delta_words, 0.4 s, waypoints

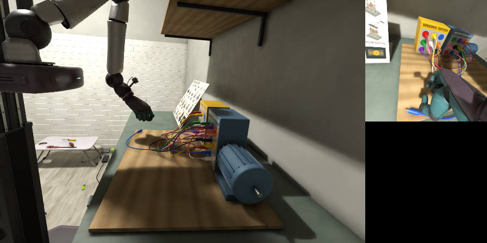R -168 254 906, 13 95 30, 89 2 -45, 9, tips 17 30 107, 18 64 108, 7 43 75, -10 41 66, -21 39 60. Base. Camera 1154, 2 26 97, 100 -6 0

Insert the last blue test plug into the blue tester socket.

R left 36 down 40 away 18 ccw 7 tipright 1 open 1t500500500i500500500m500500500r500500500l499500500 B500500500
